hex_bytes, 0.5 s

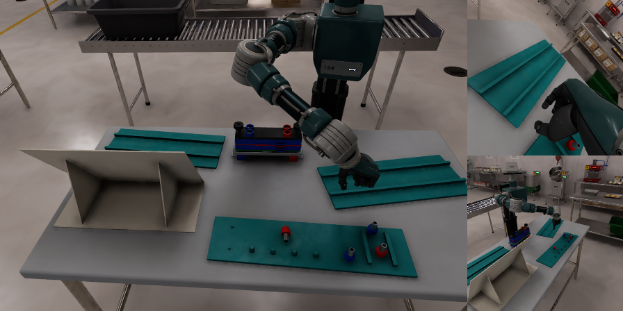R 295 639 599, -3 100 3, 95 2 30, 14, tips 15 26 125, 15 67 125, 6 44 74, -10 40 66, -22 39 59. Base. Camera 751, -2 66 75, 100 4 0

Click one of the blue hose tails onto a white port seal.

5078CE8977D57D5C82D9A800800800800800800800800800800800800800800800800800800
